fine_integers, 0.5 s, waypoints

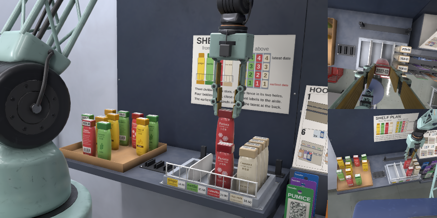R 692 -141 266, -1 2 -100, -1 -100 -2, 48. Base. Camera -309 -500 453, 84 51 -18, 52 -86 2
69178,-14100,26596,-31239,108,92,4846,0,0,0

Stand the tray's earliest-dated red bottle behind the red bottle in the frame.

69425,-16254,26085,-31429,115,46,4233,-14,-1,0
